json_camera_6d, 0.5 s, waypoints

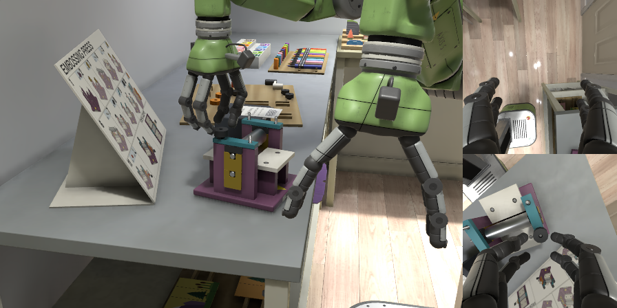R -30 -58 927, 0 93 36, -71 26 -66, 35, tips 19 -26 146, 18 25 146, -18 26 147, -18 -25 147. L 139 65 549, -13 98 16, -96 -17 24, 126, tips 18 74 147, 18 -74 147, -18 -74 147, -18 74 147. Base. Camera 1229, 0 -93 -36
{"right": {"position": [-0.030, -0.058, 0.927], "rotation": [0.705, 0.260, -0.659, -0.709, 0.255, -0.658], "gripper": 0.035, "thumb": [0.019, -0.026, 0.146], "index": [0.018, 0.025, 0.146], "middle": [-0.018, 0.026, 0.147], "ring": [-0.018, -0.025, 0.147]}, "left": {"position": [0.139, 0.065, 0.549], "rotation": [-0.261, 0.121, -0.958, -0.956, -0.169, 0.239], "gripper": 0.126, "thumb": [0.018, 0.074, 0.147], "index": [0.018, -0.074, 0.147], "middle": [-0.018, -0.074, 0.147], "ring": [-0.018, 0.074, 0.147]}, "base": [0.000, 0.000, 0.000]}

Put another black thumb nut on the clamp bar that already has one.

{"right": {"position": [-0.007, -0.108, 0.989], "rotation": [0.872, 0.178, -0.456, -0.490, 0.318, -0.812], "gripper": 0.036, "thumb": [0.019, -0.026, 0.146], "index": [0.018, 0.026, 0.146], "middle": [-0.018, 0.026, 0.147], "ring": [-0.018, -0.025, 0.147]}, "left": {"position": [0.138, 0.065, 0.549], "rotation": [-0.260, 0.121, -0.958, -0.956, -0.170, 0.239], "gripper": 0.126, "thumb": [0.018, 0.074, 0.147], "index": [0.018, -0.074, 0.147], "middle": [-0.018, -0.074, 0.147], "ring": [-0.018, 0.074, 0.147]}, "base": [0.000, 0.000, 0.000]}
